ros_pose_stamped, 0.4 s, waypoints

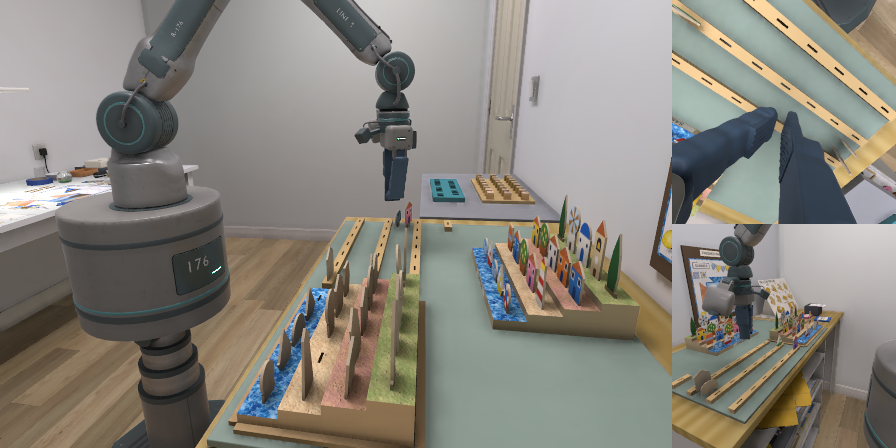R 523 215 129, 1 -1 -100, -57 82 -1, 10. Base. Camera 822 -616 335, -45 85 -29, 89 46 -3
pose: {position: {x: 0.5232, y: 0.2150, z: 0.1293}, orientation: {x: -0.297, y: 0.955, z: -0.007, w: 0.001}}
gripper: {position: 0.0100}
base: {forward: 0.0000, left: 0.0000, turn_left: 0.000}

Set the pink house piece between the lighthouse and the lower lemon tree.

pose: {position: {x: 0.5108, y: 0.3217, z: 0.1265}, orientation: {x: -0.596, y: 0.803, z: -0.002, w: 0.002}}
base: {forward: -0.0001, left: 0.0000, turn_left: 0.000}
